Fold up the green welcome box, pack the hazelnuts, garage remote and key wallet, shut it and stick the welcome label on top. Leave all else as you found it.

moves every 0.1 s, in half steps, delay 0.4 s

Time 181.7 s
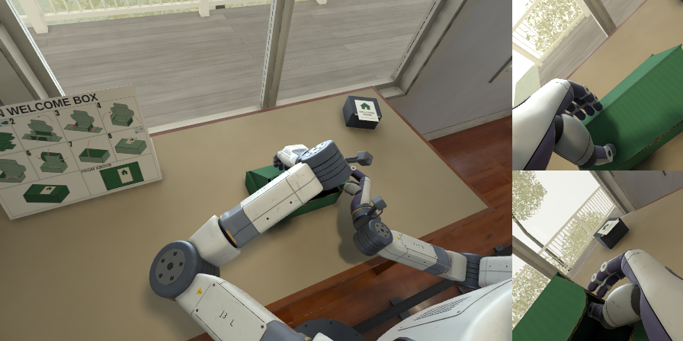C553 R576662373437518575577500564026t515526624i524567625m505568626r490541559l478540553e664677305 L539646356499600503523503403052t515487624i521420626m504419625r487419622l472417609e480630288

R542494484497486486500r500500502e570474508
R534498507492476476500e577460534
R527500525489468466500r500500502e582444553
R525500535489462462500
R522498536487460461500 Li500502499
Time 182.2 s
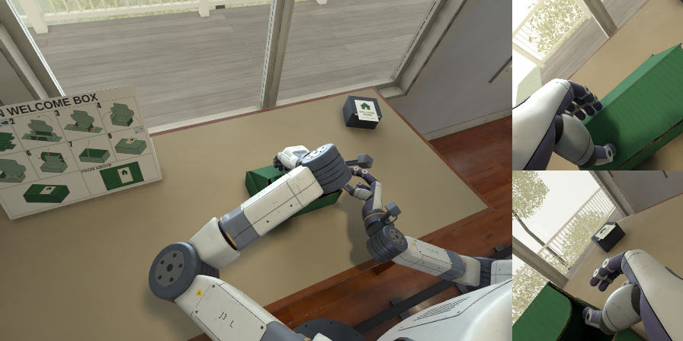C553 R584661368434521572573498568032t515523624i523570626m506571625r490541564l478539559e674675303 L539646355499600504523504403053t515487624i521419626m504419625r487419622l472417609e480631287

R517498534487460461500
R509498531488460459500 L500502500502500501500
R501502524488460459500 L500504500504500501500
R492502516487460461500 L501504498504500501500
R482502508487460461500e502438561 L500504496506500500500i499501501
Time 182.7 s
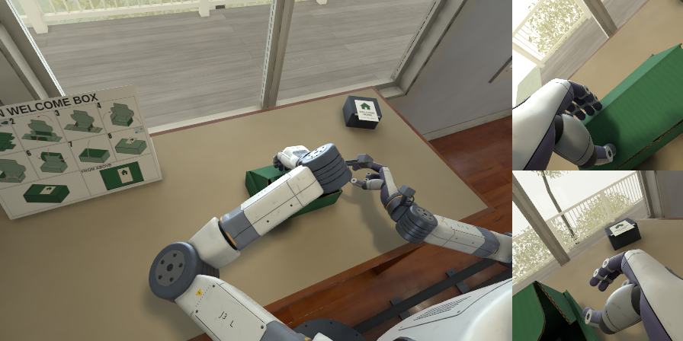C553 R589662375426549547546486587032t515523624i523570626m506571625r490540566l478539559e693658317 L539646355499600504523504403053t515487624i521419625m504419625r487419622l472417609e480631287

R474502505487460461500 L500506496508500501500
R471502504488460459500 L501508496508502501500
R467504502488460459500 L501508498507500503500i500502500
R467504502487462461500 L501508498507500503500t500500501
R469506503488464463500 L499508497508500501500
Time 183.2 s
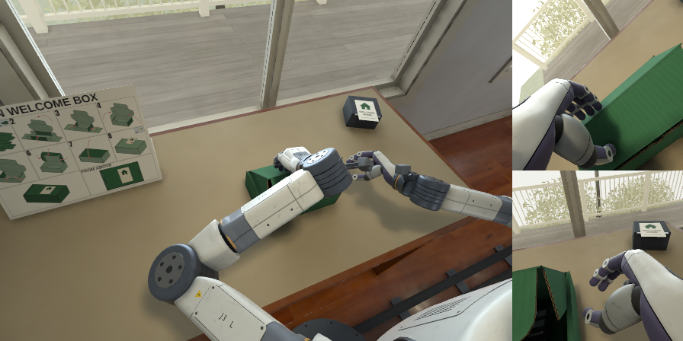C553 R587664377437576517509485598032t515523625i523570626m506571625r490540566l478539559e697642331 L539647355498600508523509403053t515487624i521419625m504419625r487419622l472417609e480632286

R471514502490472470500 L499508497512500502500
R478524500493480480500 L498508499514500503500t500499500
R485536499495490490500 L500510500516500504500i501500500
R492538499 L500512500519500505500
R496528499 L497520501526500506500
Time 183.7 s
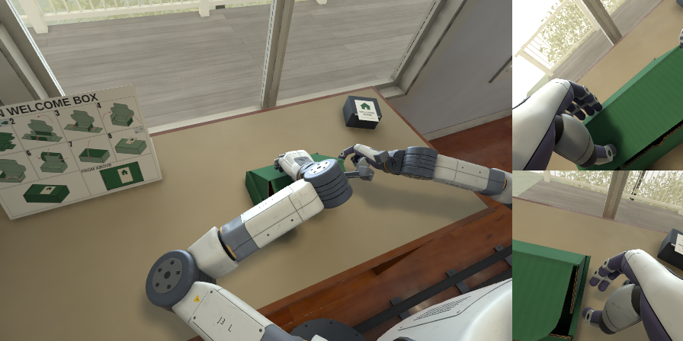C553 R581666377462592494476497597032t515523625i523570626m506571625r490540566l478539559e687636344 L539648355497599516523516404052t515487625i521420625m504419625r487419622l472417609e479633283

R499520497t500501500 L497528503528500506500
L495536509524500505500e493522467
L493540512519500505500t500500499
L491540518
Rt498500501 L492538521i499500500
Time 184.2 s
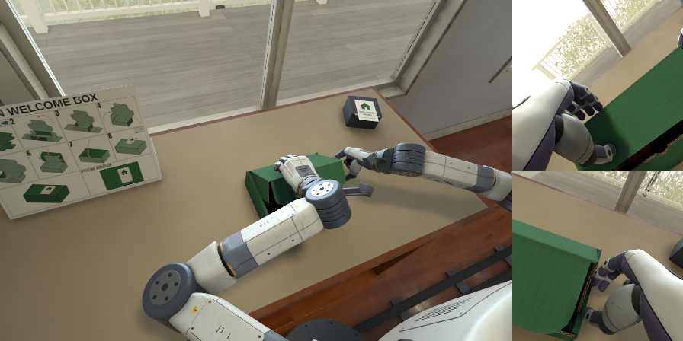C553 R579670377467594490471500596031t516524624i523570626m506571625r490540566l478539559e684637345 L539651355492594533522534409052t515487625i521420625m504419625r487419622l472417609e477638278

L491534518503500499500t500499500
L492534514506500500500
L495536502518500505500t500497500
Rt498499500 L498538493528498506500
L503532486522500504500r500503500l500504500
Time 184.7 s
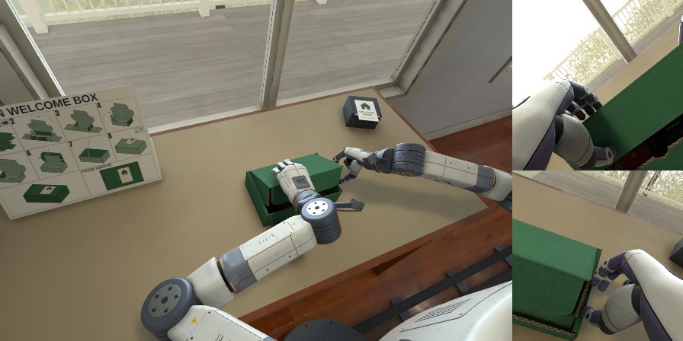C553 R579670377467594490471500596031t516524624i523570626m506571625r490540566l478539559e684637345 L538659358490590541521543412054t515489624i521420625m504419625r487419622l472417609e477641273

L503524486508500501500t500493500i500504500m500502500r500505500l500506500e500510483
L504510491486500497500t500492500i500506499
L504504491470500495500i500507499m500504499r500501500
L505506491462500492500r500501500
Rt497499501 L505514491461500491500i500506500m500504499r500501500
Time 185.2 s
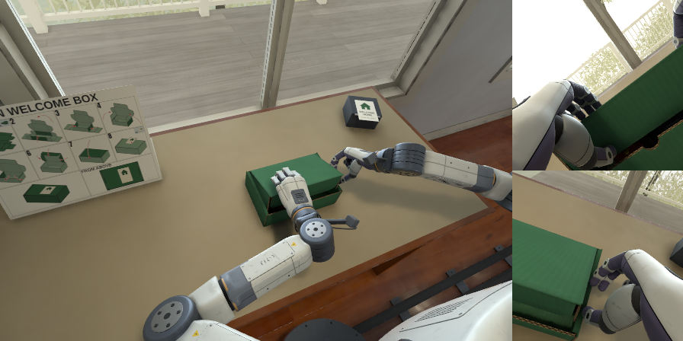C553 R579670377467594489471501596031t515524624i523570626m506571625r490540566l478539559e684637345 L538665356488584554519555419057t515489624i521417626m504418625r487421622l472420609e478647266

L502522494467500492500t500496500i500505500
L501526498472500494500t500497500i500503500m500503500r500501500
Rt497499500 L500534500474500494500r500497500l500494500
L499544502474500494500t500505501i501500501m500502501r500496500l501496500
L499546502478500496500t500506500l501496500
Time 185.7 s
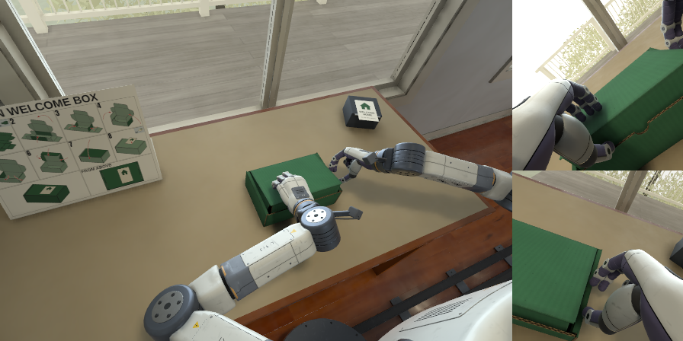C553 R579670377467594489471501596031t515524625i523570626m506571625r490540566l478539559e684637345 L540667353493595530522530407047t515482624i521421625m504419625r487423622l472423609e478644272

L499548502i501501501
Rt498495501 Lm500505502l500499500
Lt500501500i501502501
Lm500506501
Rt498494501 L499540502487502499500i502503501m501507502e500500500
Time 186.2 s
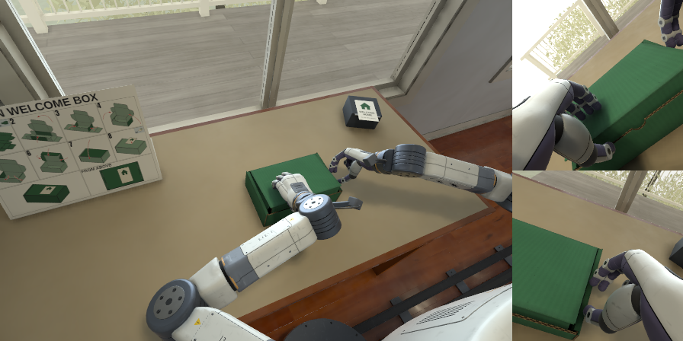C553 R579670376467594490471500596029t515526624i523570626m506571625r490540566l478539559e684637345 L540667352496598521523522405054t515486624i520418625m504416625r487419622l473418609e479643274

L499528502496502500500e499500497
Rt497493501 L502514501501502503500m501508501e499500497
L506502500506500502500i501504500m501508501
L508494501508500501500
R496522499 L507494505512502502500m501508500
R495524496 L504496506516502504500i499499500
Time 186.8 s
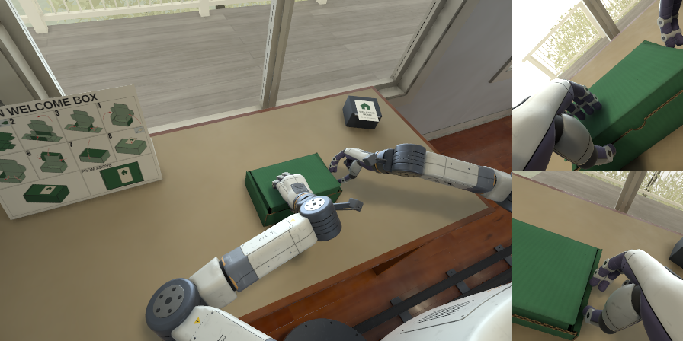C553 R579670377467594490471500596031t515524624i523570626m506571625r490540566l478539559e684637345 L540667353494597524523525406054t515487624i521418626m504417625r487419622l473418609e479643274

R495526496 L501502509516500504500m500498499
R495528496t497497501 L500504511515500501500m499495499
Rt498497501 L498506512508500501500m499494499
L497504514i500499500
L495502513
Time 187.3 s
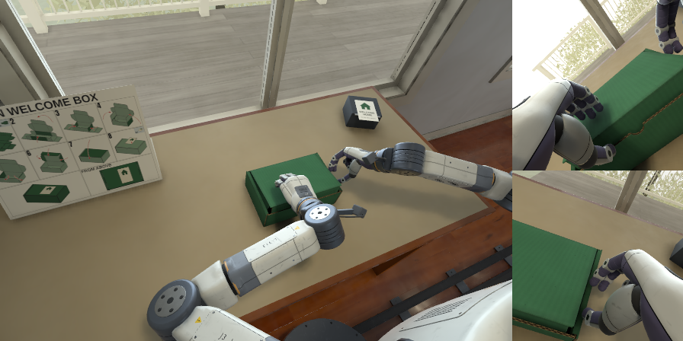C553 R579670377467594490471500596032t515523624i523570626m506571625r490540566l478539559e684637345 L542666353492593535521536409049t515487624i521421626m505426626r487419622l473418609e479645273

Rt498497501 L495496513
L495490509
L495484509t500497500
L495482509t500496500
R494528498 L496482509
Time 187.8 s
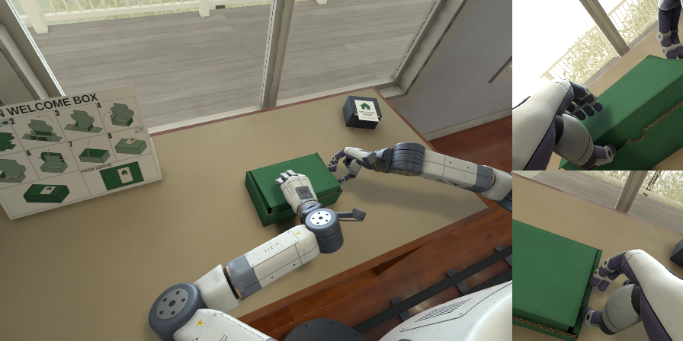C553 R579670377467594489471501596032t515523624i523570626m506571625r490540566l478539559e684637345 L542666355491592539521540411054t515488624i521420626m504419625r487419622l473418609e480645272

Rt499497501 L496482511t500495500
L496484509e496488509
Lt499494500e497490507
Lt499493500
hold
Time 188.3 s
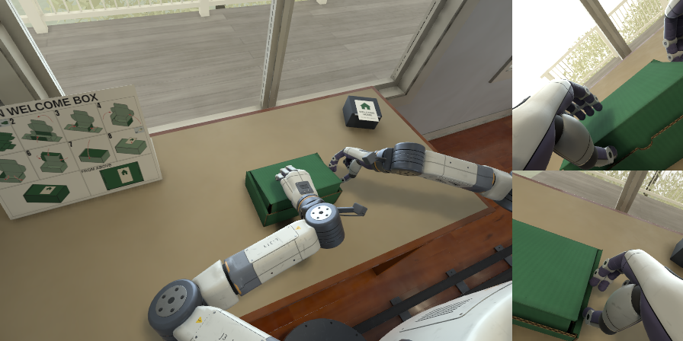C553 R579670377467594489471501596032t514523624i523570626m506571625r490540566l478539559e684637345 L541661356491592539521540411055t515489624i521420626m504419625r487419622l473418609e479643274

hold
L494494510t500494499
L492482514
Rt499498501 L492474516t500494499
L494472517
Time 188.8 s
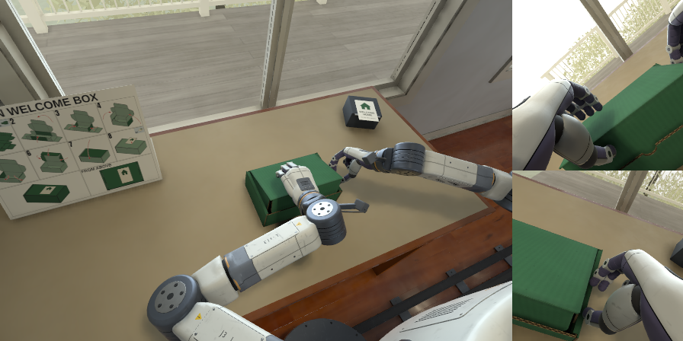C553 R579670377467594489471501596032t515523624i523570626m506571625r490540566l478539559e684637345 L541659357491592539521540411053t515488625i521420626m504419625r487419622l473418609e479642275

Rt499498501 L493470519
L492470521t501495500
L491468522
L491470522t502495501
Rt498497501 L491470522e498478516
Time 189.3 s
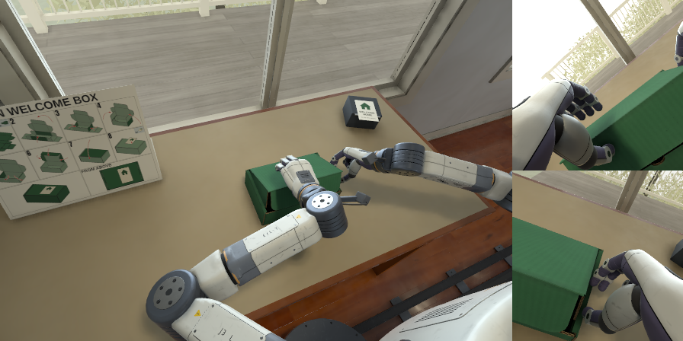C553 R579670377467594489471501596031t515524624i523570626m506571625r490540566l478539559e684637345 L540653359491592539521540411052t514486624i521420626m504419625r487419622l473418609e479639278

L492474521
L494480515t502496500
L498486506
L499488502
L500488500t501498499
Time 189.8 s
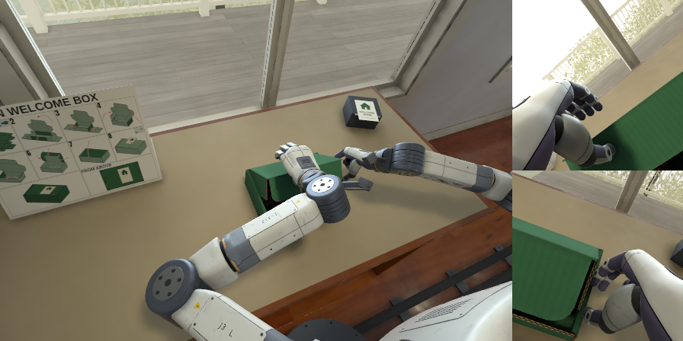C553 R579670377467594489471501596031t516524625i523570626m506571625r490540566l478539559e684637345 L539644363491592539521540411051t514485625i521420626m504419625r487419622l473418609e479635282

L499486502
Rt497498500 L500482500t500501500
L500472500t499503500
L499464497t499504500
L498472499
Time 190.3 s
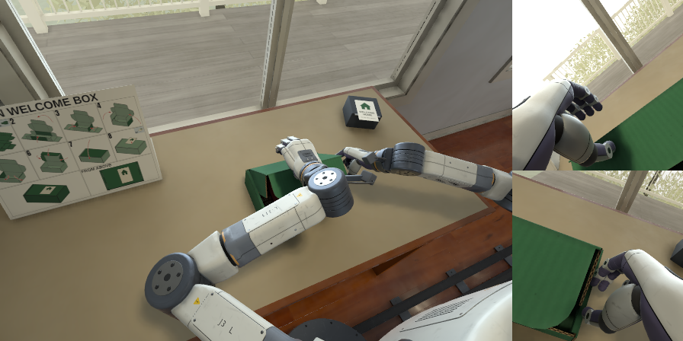C553 R579670377466594489471501596032t516523625i523570626m506571625r490540566l478539559e684637345 L539640362491592539521540411048t516483624i521420626m504419625r487419622l473418609e479633284

L500490500500500500500
L499502504
hold
Rt497498501
hold
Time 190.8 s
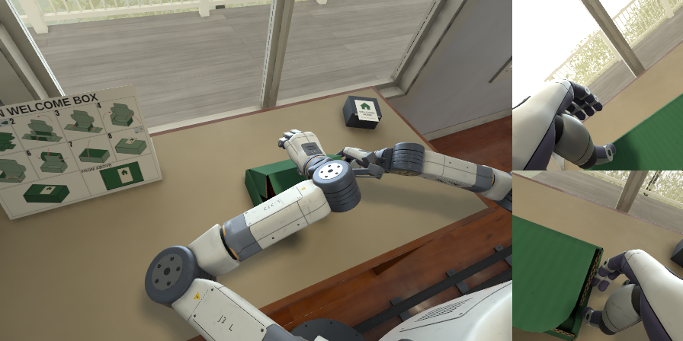C553 R579670377467594489471501596032t515523624i523570626m506571625r490540566l478539559e684637345 L539633361491591539521540411052t515487624i521420626m504419625r487419622l473418609e479630286

hold
L496506505
hold
L496506505
hold
Rt496499501
hold
R496526499 L494502504t500490500i500506499m500510500r500510500l500506500
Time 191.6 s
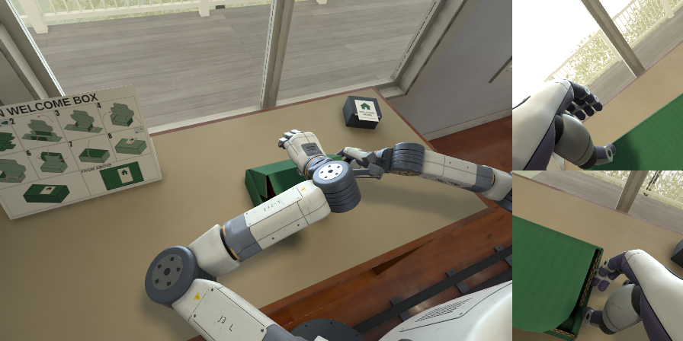C553 R579670377466594489471501596032t515523624i523570626m506571625r490540566l478539559e684637345 L539634362491591540521541411052t515487624i521420626m504419625r487419622l473418609e479631285

R498522499 L486502503m500511500
R501512498 L474500501t500495500m500505500r500506500l500506500
R504500500503504499500t496498500 L456500496t500497500i500504500m500503500r500503500l500506500e471488465
R508486501504506501500 L443498493t500498500i500504500l500504500e461484451
R513472501505508504500 L435498490503498497500e460484442
R520466499506514511500t502500500 L433500485505496493500i500501500
R528472500507522520500t503501500 L433506481509492488500t500494499i500502500m500502500
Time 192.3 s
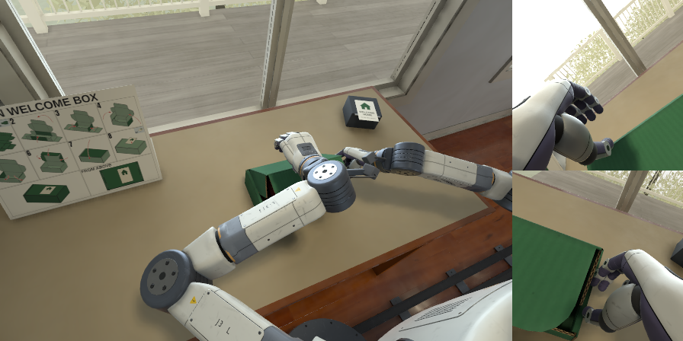C553 R579670377467594489472501596031t514524625i523570626m506571625r490540566l478539559e684637345 L534634361491591539521540411037t515479624i521426625m504428625r487428622l473425609e476630282

R534482500510530530500e550502464 L431512478513488483500t500499500i500500501m500501500
R537488497511534534500 L434518477516484480500t500494499i500503500m500502500
R536492497512536535500 L439522474519482477500t500502500i500501500m500499500
R530494494512534535500 L448526474521480474500t500502501
R523498492511532532500 L459532473524478471500i500499500
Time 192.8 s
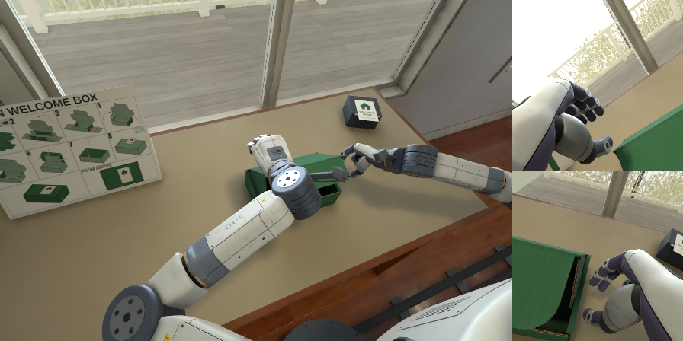C553 R584663377455589500486494599032t514523625i523570626m506571625r490540566l478539559e691636341 L518634358495590544528544414029t515474624i521430625m504431625r487429622l473427609e466628264

R515502489510530530500 L472536472526476465500
R509504486508530529500 L481538471529474464500
R507504488509528527500 L485540471529472464500e515532444
R507504488509528527500 L487542472529472464500
R505504487511528528500 L489542472530472462500
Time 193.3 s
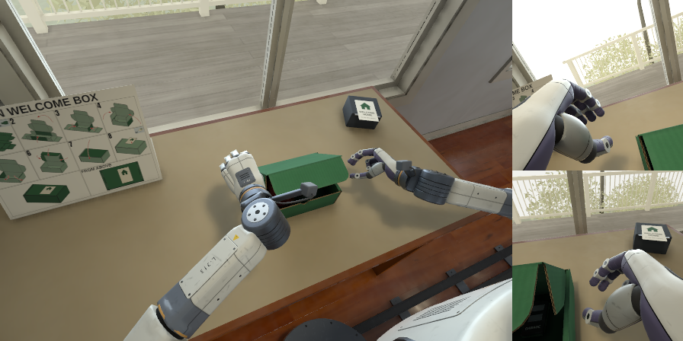C553 R590661376435572523518485597032t514523625i523570626m506571625r490540566l478539559e699642330 L507640352506580560553549430031t515476625i521430625m504430625r487429622l473427609e464633243

R502504484511528528500 L493542474530472460500
R498502482509528527500e469554463 L500538477530472462500
R493502480508530529500e459558463 L514536480530472462500
R487502478510530530500 L527532485530472462500
R480500473510530530500 L537530486530472462500e575584501
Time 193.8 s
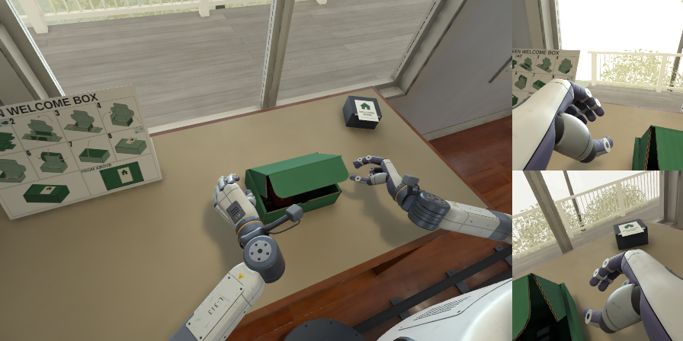C553 R591661374428553545544485589032t514523625i523570626m506571625r490540566l478539559e695654319 L504649345512559580581541458031t515476625i521430625m504430625r487429622l473427609e469642230

R477498470511528528500 L547526490529472464500e585584507
R474498473509528527500 L552526494529474464500e592578512
R471500476510526525500 L552524499526476467500e595570515
R467498485507522522500 L545520506521480474500e582556521
R464500499505514515500 L535514520513486482500e562540528
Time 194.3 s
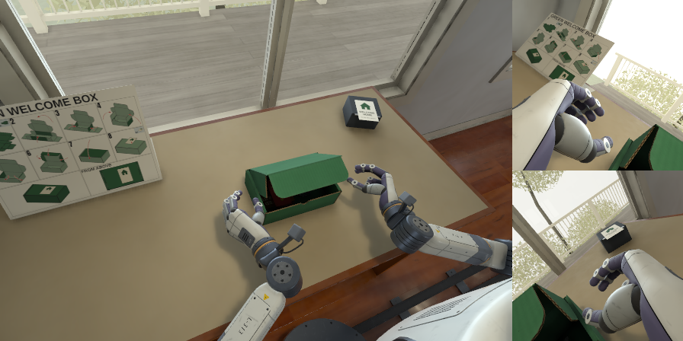C553 R588660369431531566567492574032t514523625i523570626m506571625r490540566l478539559e682669309 L511656342506533594597519487031t515476625i521430625m504430625r487429622l473427609e486661228

R463502514 L524510533
R465504523 L512506541501498496500
R470506529500500500500 L505504543
R476504534 L497504542
R483502532e483496521 L493502534
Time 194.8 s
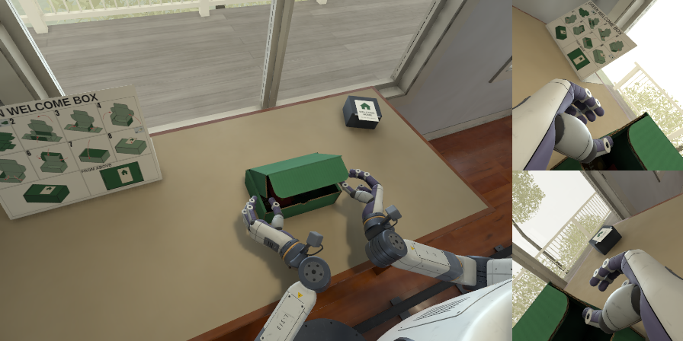C553 R580659367439517577579500562032t514523625i523570626m506571625r490540566l478539559e666677304 L520660345496518598600500504031t515476625i521430625m504430625r487429622l473427609e504674234

R491502518 L495502519
hold
hold
hold
hold
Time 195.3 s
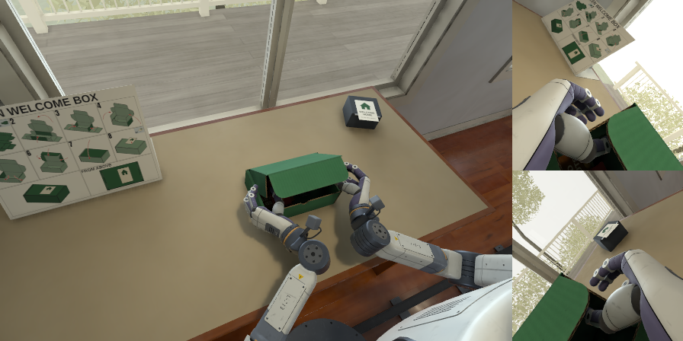C553 R575660374439517577579500562032t514523625i523570626m506571625r490540566l478539559e661677308 L520661354496518598600500504031t515476625i521430625m504430625r487429622l473427609e506675241

hold
hold
L501498496
hold
hold
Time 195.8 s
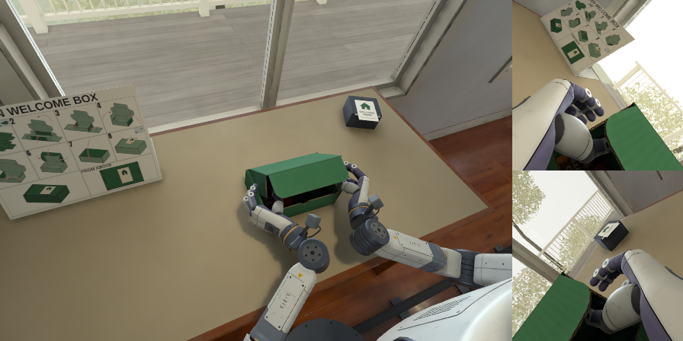C553 R575660373439517577579500562032t514523625i523570626m506571625r490540566l478539559e661677308 L520661354496518598600500504031t515476625i521430625m504430625r487429622l473427609e506675241

hold
Rt501507500i500494500m501495500 Lt500494500i500505500m500505500r500506500l500505500
hold
Rt501507500i500494500m500495500 Lt500494499r500506500l500505500
Rt500506500i500494500m500495500 Lt500495500i500505500m500505500r500506500l500505500
Rt500506500i500494500m500495500 Lt500496500i500505500m500505500r500506500
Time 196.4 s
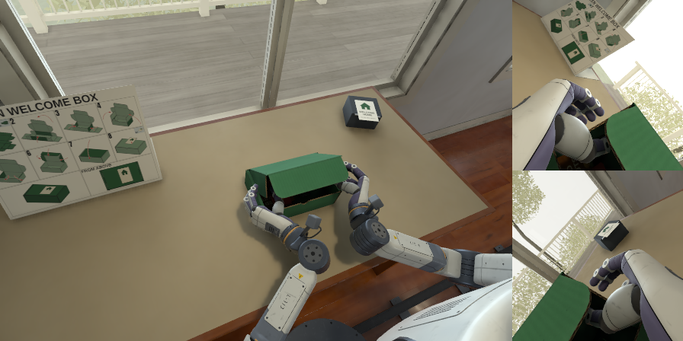C553 R575660373439517577579500562030t514524625i523569626m506570625r490540566l478539559e661677308 L520660353496518598600500504030t515475625i521431625m504430625r487430622l473428609e506675241

Rt500506500i500494500m500495500 Lt500497500i500505500m500505500r500506500l500505500
Rt500506500i500494500m500494500 Lt500495500i500505500m500505500r500506499l500504500
Rt500506500i500494500m500495500 Lt500495500i500505500m500505500r500506499l500504500
Rt500506499i500499499m500494499 Lt500495500i500505500m500505500r500506500l500505500
Rt500505499m500494500 Lt500495500i500501500m500505500r501500500
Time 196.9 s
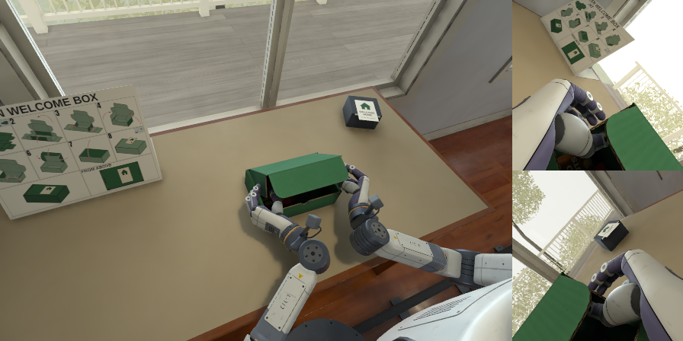C553 R575660373439517577579500562011t515535625i523559626m506561625r490540566l478539559e661677308 L520660353496518598600500504013t515467625i521439625m504439625r487440622l472436609e506675241

Rt500502499m500497500 L502500501t500495500m500505500l500505500
Rt500506498i499493499m500498499r500500499 Li500501500m500501500r500501500l500506500
Rt501512496i499491498m499495496r500500497l501501498 Lt500495498i500505499m501502499r500501500
Rt501516494i498490497m499493495 Lt501490496i500508498m501504498
R499500502i498491497m499493496r500500497l501501497 Lt501487494i499509497m501506497r500503499
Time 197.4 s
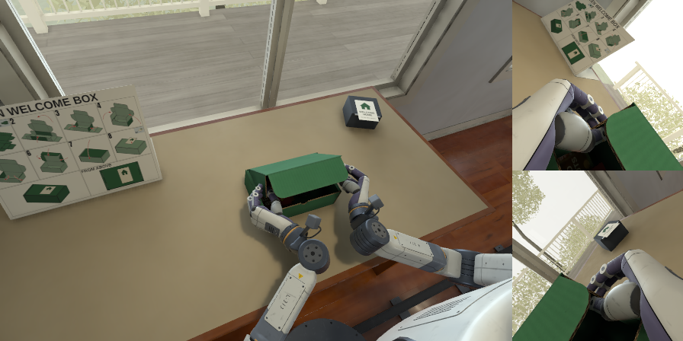C553 R575660373439517577579500562002t515540625i524557625m507556626r490540566l478539559e661677308 L520660353496518598600500504002t515461625i521443626m504444626r488445622l472443609e506675241

Rr500500497 Lr500502499
Rr500500497l500500498 Lt501487495i499509497m500506497l500502500
Rr500500497l500500498 L499500502
R497502501 L499502502
Rm500494498r500500497l500501498 L499502504
R497502501
